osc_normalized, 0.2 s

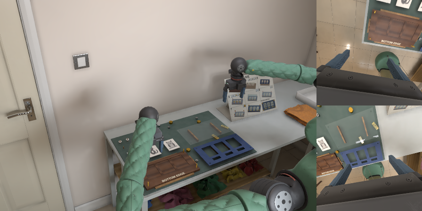R 737 -70 321, 0 0 -100, 0 -100 0, 110. L 548 542 263, 0 0 -100, 0 -100 0, 110. Base. Camera -422 943 1188, 77 -35 -53, -41 -91 1

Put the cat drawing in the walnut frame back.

[0.002, 0.003, -0.001, -0.003, 0.003, 0.000, -1.00, 0.002, 0.002, -0.002, 0.000, 0.000, 0.000, -1.00, 0.103, 0.265, 0.021]
